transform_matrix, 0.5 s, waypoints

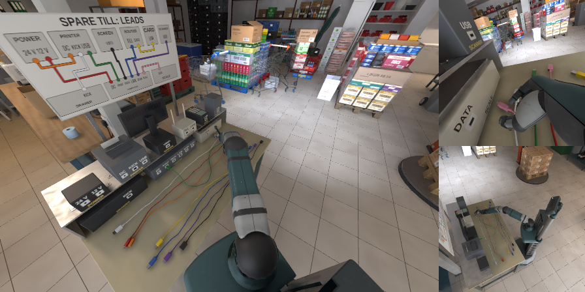R 837 -284 39, 74 32 -59, 26 -95 -19, 18, tips 15 23 124, 15 70 125, 6 44 74. Base. Head -28 42. Camera 14 134 766, 66 -35 -67, -47 -88 0
matrix: 0.621 0.260 0.739 0.837 0.010 -0.946 0.324 -0.284 0.783 -0.193 -0.591 0.039; gripper: 0.018; thumb: 0.015 0.023 0.124; index: 0.015 0.070 0.125; middle: 0.006 0.044 0.074
base: 0.000 0.000 0.000
head: -0.490 0.734

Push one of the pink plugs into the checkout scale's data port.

matrix: 0.515 0.336 0.789 0.867 0.185 -0.942 0.281 -0.295 0.837 0.001 -0.547 0.036; thumb: 0.015 0.024 0.124; middle: 0.006 0.044 0.073
